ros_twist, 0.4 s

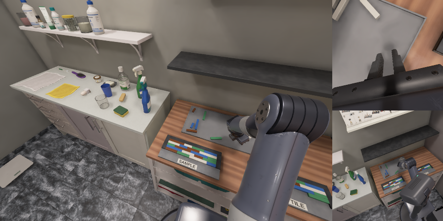R 593 -48 881, 35 -37 -86, -73 -69 0, 22. Base. Camera 17 187 1535, 67 29 -69, 40 -92 0

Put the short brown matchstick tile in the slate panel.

twist: {linear: {x: 0.117, y: 0.207, z: 0.001}, angular: {x: -0.01, y: -0.01, z: 0.41}}
gripper: {position: 0.022}
cmd_vel: {linear: {x: 0.000, y: 0.000}, angular: {z: 0.000}}
